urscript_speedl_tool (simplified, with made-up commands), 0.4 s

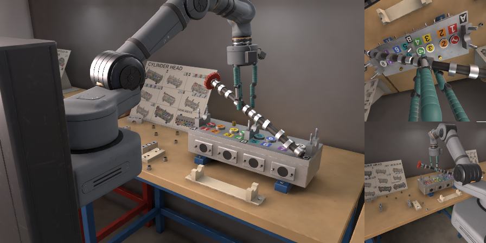R 212 324 1064, 8 99 -10, -97 10 24, 40. Base. Camera 1359, 0 34 94, 100 0 0

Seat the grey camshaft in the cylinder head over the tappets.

speedl(in_tool([-0.019, 0.014, 0.036, 0.12, 0.09, 0.02]), a=5)
rq_move(216)
set_base([0.000, 0.000, 0.000])
